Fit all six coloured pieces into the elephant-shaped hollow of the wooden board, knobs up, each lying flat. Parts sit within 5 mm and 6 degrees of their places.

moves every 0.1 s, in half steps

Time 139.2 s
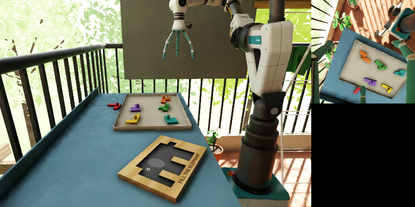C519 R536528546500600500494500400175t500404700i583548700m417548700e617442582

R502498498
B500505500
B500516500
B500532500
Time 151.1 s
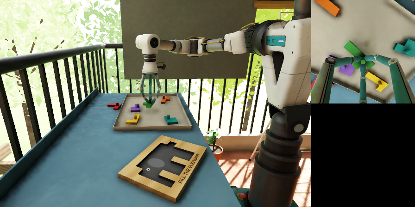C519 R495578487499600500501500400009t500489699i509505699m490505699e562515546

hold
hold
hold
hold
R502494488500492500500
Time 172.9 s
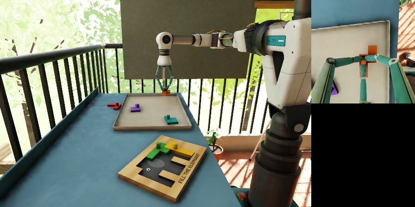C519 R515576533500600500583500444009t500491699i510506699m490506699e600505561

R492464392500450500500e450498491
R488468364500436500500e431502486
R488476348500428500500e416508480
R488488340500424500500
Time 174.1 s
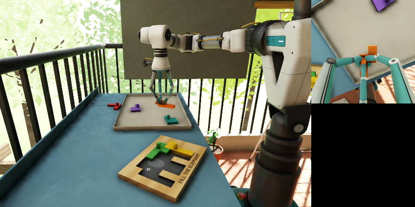C519 R508571458501600500579499561009t500491699i510506699m490506699e550509538

R488498338500424500500
R488496338500424502500
R488498338498424502500
R488496338498424502500
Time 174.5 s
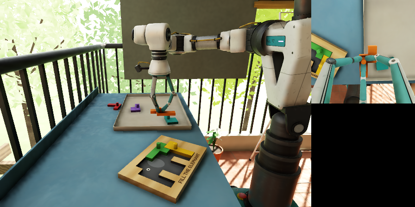C519 R505571431501600501545499589009t500491699i510506699m490506699e532509517

R488498338498424500500
R488498338500424500500
R488498338500424500500
R488500338500424500500
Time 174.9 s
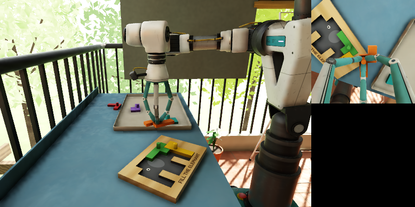C519 R503571404501600502502498600009t500491699i510506699m490506699e521509492

R488504340498424502500
R489514346498426502500
R489526358498432502500
R492542392498450502500
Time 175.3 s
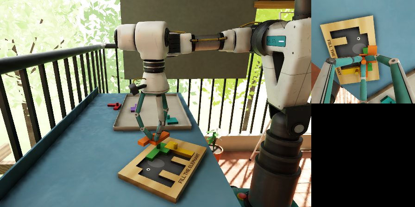C519 R501574379501600502461498592009t500491699i510506699m490506699e517508467

R496554432498468502500
R500552470
R501542490498494500500
hold
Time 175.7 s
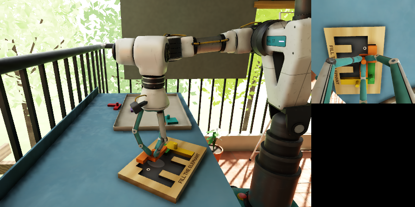C519 R500582373500600501452499588009t500491699i510506699m490506699e518512459

hold
R502500500
hold
hold
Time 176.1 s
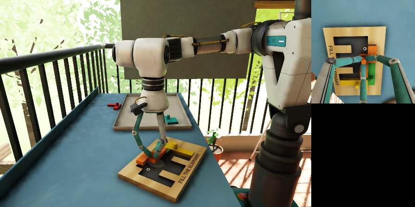C519 R500583373500600501452499588009t500491699i510506699m490506699e518513459

hold
R502500498
R502504498500500502500
R502508498
R502510498
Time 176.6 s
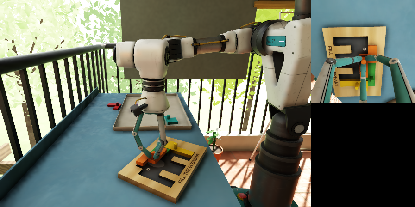C519 R500584373500600501452499588009t500491699i510506699m490506699e518513459

R502510500500502502500
R502510500
R502508500
R502508500
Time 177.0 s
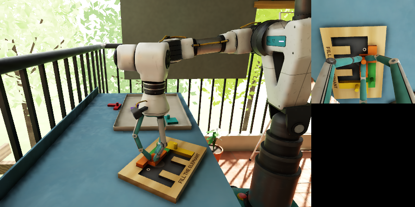C519 R500586373499600501453499588009t500491699i510506699m490506699e518514460

R500508500500498500500
R500510500
R500510500
hold
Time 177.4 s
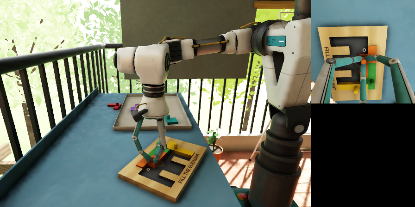C519 R500588373499600501452499588009t500491699i510506699m490506699e518515460

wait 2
Rt500506498i489494496m510495496
Rt500502500i496498499m504498499
Rt500499500i501500500m499500500
Rt500499500i501501500m499501500
Rt500498500i501501500m499501500
Rt500498500i502501500m498501500
Rt500498500
Rt500497500
hold
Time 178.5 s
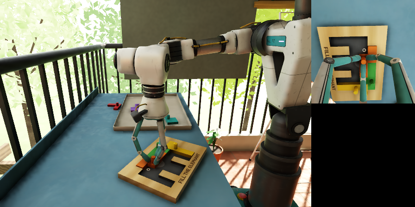C519 R500588373499600501452499588017t500486699i513508699m487508699e518515460

Rt500498500i501500500m499500500
R502496498t500497500i502501500m497501500
R502478498t500497500i503502500
R503458504i502501500m498501500
R496434529500496500500
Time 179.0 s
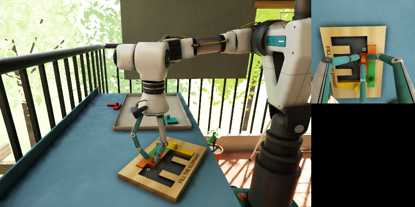C519 R500584374499600501452499588024t500482699i516509699m484509699e518514460

R491424564500490500500
R482436608500482500500
R476456639500478500500
R473480658500474500500
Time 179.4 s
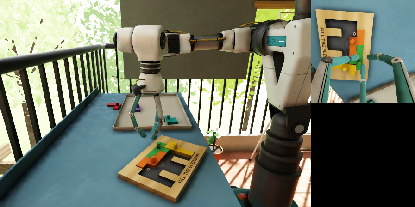C519 R496575391499600500444499583024t500481699i516509699m484509699e518508474

R472490664502474498500
R472496664502474498500
R472498664502474498500
R472498664502474500500
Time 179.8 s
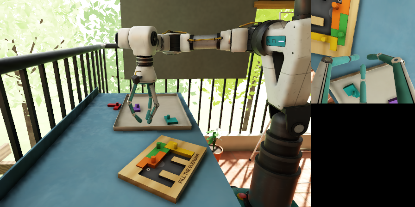C519 R491574419499600500432500573024t500481699i516509699m484509699e523508499

R472498664500472500500
R472498664500474500500
R472498662502474500500
R472498662502474500500
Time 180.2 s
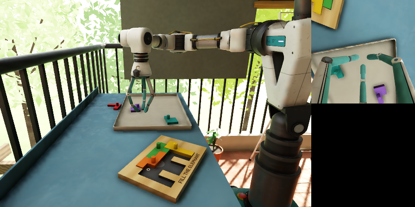C519 R486574447499600500421500562024t500481699i516509699m484509699e534508519

R472498662502472500500
R472498664502472500500
R472500664500474500500
R473506658500474500500
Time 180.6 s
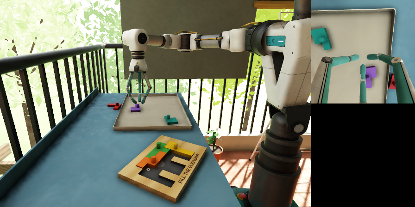C519 R482574471500600500414500550024t500481699i516509699m484509699e545507534

R474514649500476500500
R480526622502480500500
R485534591502486500500
R492536552502490500500
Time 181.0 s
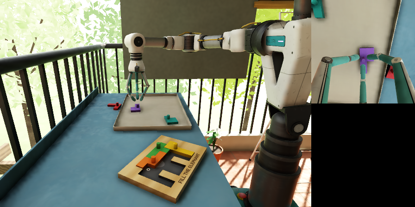C519 R478579495500600499408501539024t500481699i516509699m484509699e554508541

R496532525e507506505
R499520508
hold
R502500500
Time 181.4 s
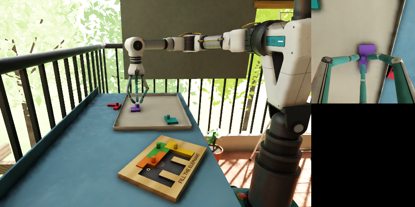C519 R477583497500600500407500537024t500481699i516509699m484509699e554509541

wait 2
R502506498
R502514498
R502526498
R502530498t500503500i498499500m502499500
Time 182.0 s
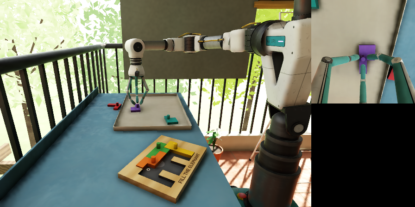C519 R477585497500600500407500537024t500481699i516509699m484509699e555510541

R502524498t500505500i496498500m504498500
R502514498t500505500i496498500m504498500
R502506498t500505500i496498500m504498500
Rt500505500i496497500m504498500
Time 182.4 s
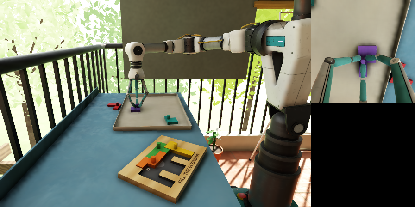C519 R477589497500600500407500537014t500488699i512507699m488507699e555511541

Rt500505500i496497500m504498500
Rt500501499i498499499m502499499
Rt500505498i493496497m507496497
R502496500t500509496i488493494m512493494
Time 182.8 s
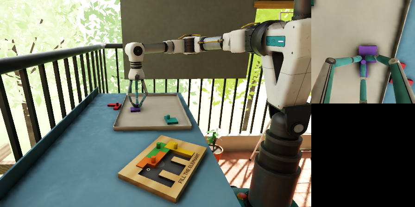C519 R477589497500600500407500537010t500489699i510506699m490506699e554511541

R502488500t500511496i486492494m514492494
R502476500m513492495
R502458498
R502444498
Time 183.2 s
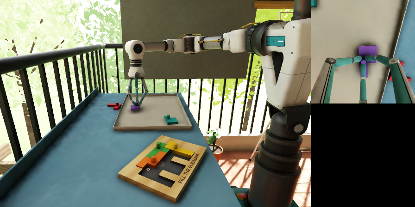C519 R477585497500600500407500537009t500490699i510506699m490506699e555510541

R502442498
R502448498
R502466498
hold
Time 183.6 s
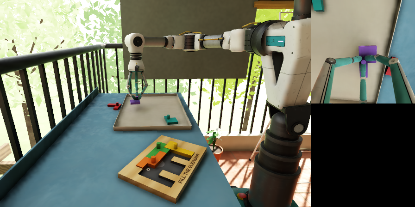C519 R477578497500600500407500537009t500490699i510506699m490506699e555507542

hold
hold
hold
R505490481500508500500
R508480458500518500500
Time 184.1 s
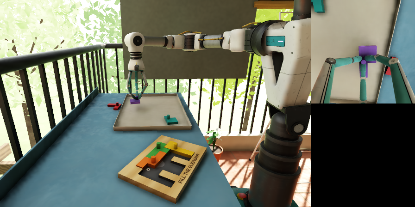C519 R477577496500600500408500539009t500490699i510506699m490506699e554507541

R515468421500534500500
R518462390502550500500
R522468363502562500500
R524476347500570500500
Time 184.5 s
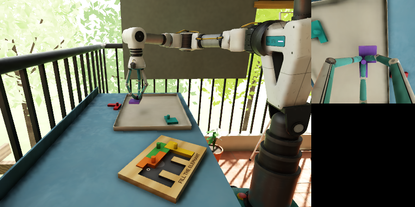C519 R480572478500600500423500563009t500490699i510506699m490506699e548506537

R527488340500574500500e438498436
R528492336500578500500
R528496336500578500500
R528498334500578500500
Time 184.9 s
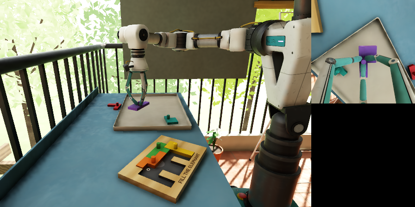C519 R484571451500600501457500590009t500490699i510506699m490506699e537506524

R526498336498578500500
R526498336498578500500
R526496336498578502500
R528498336500576500500
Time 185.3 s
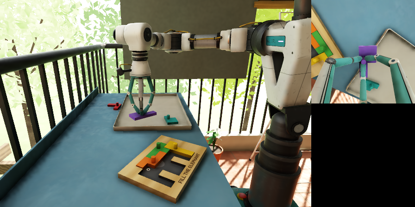C519 R488571424500600500500500600009t500490699i510506699m490506699e526507506

R528498336500578500500
R528498336500578500500
R528498336500578500500
R526498336500576502500
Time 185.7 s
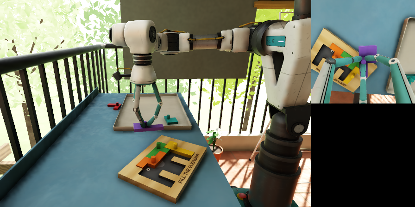C519 R493571397501600501543499590009t500490699i510506699m490506699e519507484

R526500336500576502500
R527504338500576502500
R527514344500574500500
R525528357498568500500
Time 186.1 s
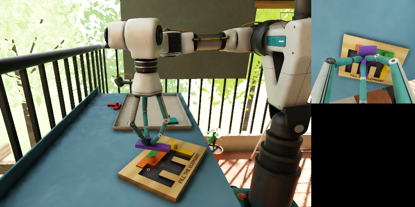C519 R497573370501600501577498564009t500490699i510506699m490506699e518507458

R518544392498552500500
R512554431498532502500
R506550471500516502500
R504540489
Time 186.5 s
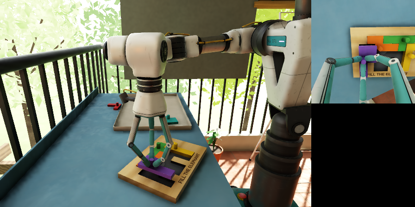C519 R498581359501600501588499548009t500490699i510506699m490506699e520511445

R502522498
hold
hold
hold
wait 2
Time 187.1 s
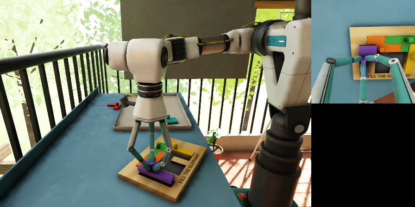C519 R498583359501600501588499547009t500490699i510506699m490506699e520512445

R502500500
R502504500500500498500
R502508500
R502510500
R502510500
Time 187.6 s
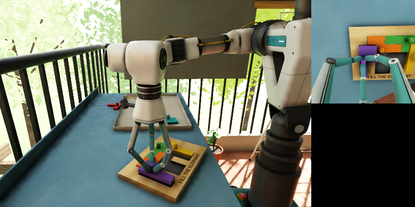C519 R498585359502600501588498547009t500490699i510506699m490506699e520513445

R502508500
R502508498
R502508498
R502510498
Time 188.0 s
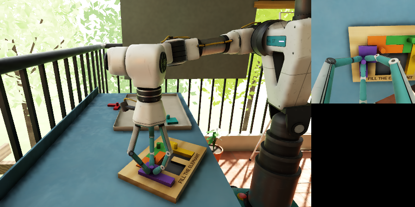C519 R498586359502600501588498547009t500490699i510506699m490506699e520514444

R502510498
R502508500
hold
R502500500
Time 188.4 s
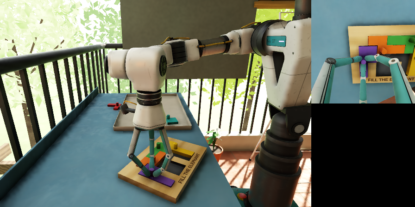C519 R499588358502600501588498547009t500490699i510506699m490506699e520515444

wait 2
Rt500505499i493496498m507496498
Rt500499500i500500501m500500501
Ri501500500m499500500
Rt500499499i501501499m499501499
Rt500498500i502501499m498501499
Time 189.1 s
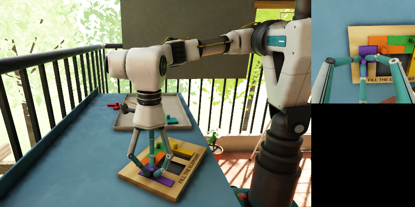C519 R498588359502600501588498547013t500488699i512507699m488507699e520515444

Rt500498500
Rt500497500
Ri501501500
R502488500t500495500i503502500m497502500
R502472500t500496501
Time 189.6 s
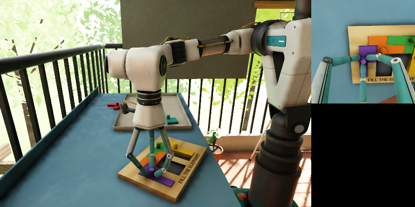C519 R499587359502600501588498547021t500483699i515509699m485509699e520515444

R498448512m497501501
R489428536
R476428570
R464444609
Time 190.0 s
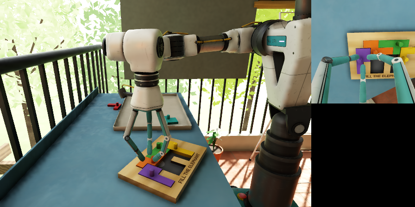C519 R496577365501600501588499547025t500481700i516509699m483509700e519510449

R457466634500498500500
R453482648
R452492651
R452496651
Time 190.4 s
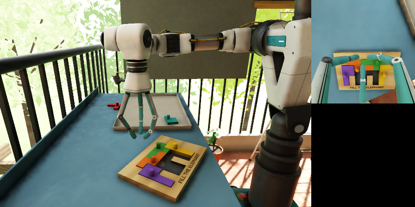C519 R488574390501600500588499548025t500481700i516509699m483509700e517508471

R451498649
R451498649
R451498649500498500500
R453498648
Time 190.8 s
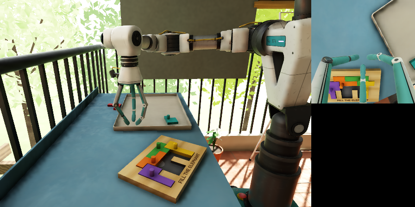C519 R479574415501600500587499549025t500481700i516509699m483509700e521508491

R453498648
R451498649
R451498649502498502500
R451498649
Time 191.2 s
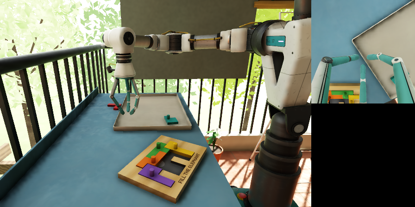C519 R471574440501600500587499549025t500481700i516509699m483509700e527508507

R451498649
R451496649
R451498649
R451496649
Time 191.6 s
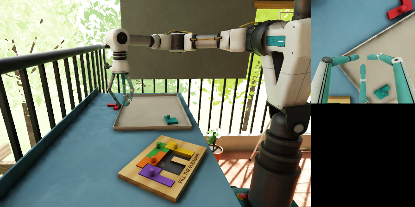C519 R462574466501600500587499550025t500481700i516509699m483509700e533507518

R451498649
R451498649500498502500
R453504645
R456512638
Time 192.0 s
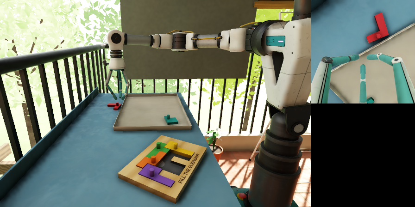C519 R454575490501600499586500551025t500481700i516509699m483509700e537506523

R463522619
R471532591
R483534559
R491532532
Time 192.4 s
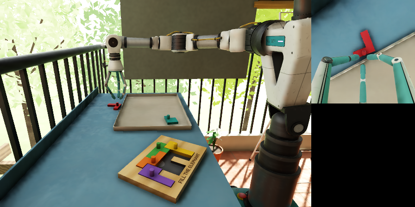C519 R449580506501600499586500551025t500481700i516509699m483509700e537508524

R498524512
hold
hold
R502498498
hold
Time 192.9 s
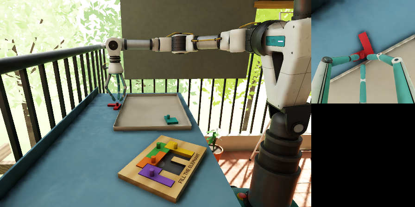C519 R448583507500600500586500551025t500481700i516509699m483509700e537509524

hold
R499506496
R495516497
R495530497
R495536497t500503500i499499501m503499500
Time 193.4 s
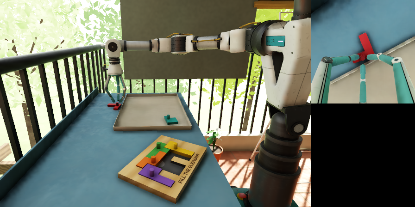C519 R447585507500600500586500551025t500481700i516509699m483509700e536510522

R499530496t500505500i497498501m505497500
R502518498t500505500i496498500m505497500
Rt500505500i495497500m505497500
Rt500505500i495497500m505497500
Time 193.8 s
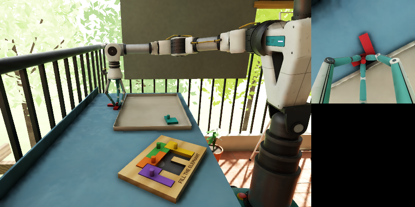C519 R447590507500600500586500551015t500487700i513508700m488506700e536512522

Rt500505500i496497500m505497500
Rt500503499i496497498m505498498
Rt500507496i491494495m510495495
Rt500511495i485492493m514492493
